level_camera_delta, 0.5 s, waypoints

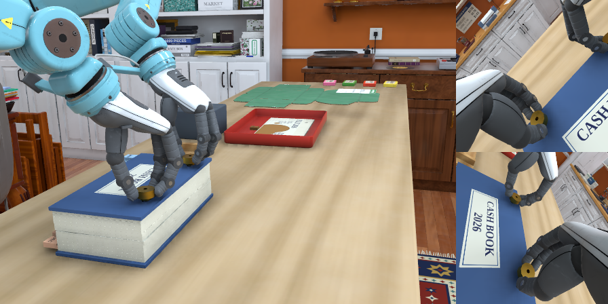R -116 219 607, 0 100 0, 82 0 57, 18, tips 15 31 124, 24 63 125, 7 63 125. L -69 217 762, 0 100 0, -91 0 42, 18, tips 15 -32 124, 24 -65 125, 6 -64 125. Base. Camera 309, -1 27 96, 100 2 0

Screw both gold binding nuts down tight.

R499500500501579500485t501514496i499492497m500494498 L499500499500579500485t502488496i499507498m500506498 B500500500
